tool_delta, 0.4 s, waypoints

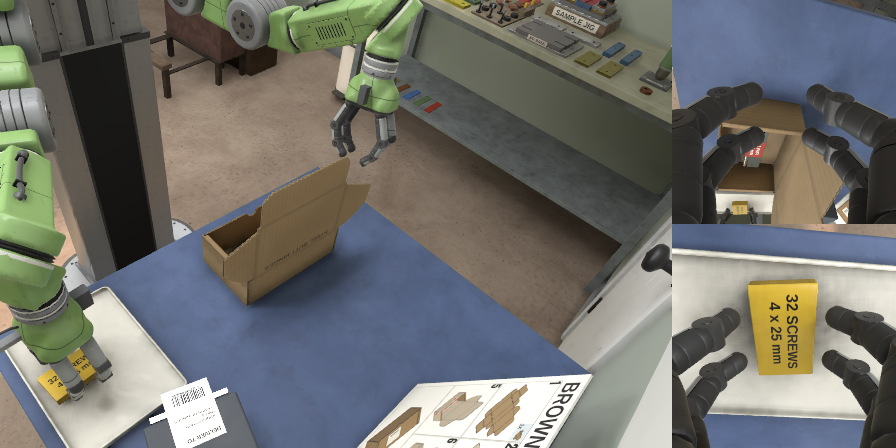R -268 669 328, 0 100 1, -79 0 62, 59, tips 19 -38 146, 18 37 146, -18 37 147, -18 -37 146. L 129 545 736, -6 97 -24, 85 -8 -52, 30, tips 18 23 147, 18 -23 147, -18 -23 146, -18 23 147. Base. Camera 700, 11 71 70, 99 -16 0

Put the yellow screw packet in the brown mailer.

R501500510500500500493t500505500i500495500m500494500r500505500 L500500500500500500501t500500499i500500500m500500500r500501500 B500500500
